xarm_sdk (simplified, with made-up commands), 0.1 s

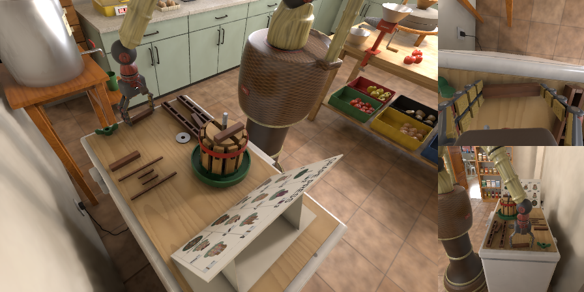R 660 -104 27, -1 0 -100, -93 -38 1, 111. Base. Camera 746 709 674, -35 -58 -73, -88 46 6
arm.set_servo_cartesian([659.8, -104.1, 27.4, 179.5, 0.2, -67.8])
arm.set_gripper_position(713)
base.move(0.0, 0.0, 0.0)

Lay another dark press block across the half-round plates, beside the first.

arm.set_servo_cartesian([659.5, -104.0, 27.6, 179.5, 0.2, -67.8])
arm.set_gripper_position(608)
base.move(-0.1, 0.0, 0.0)
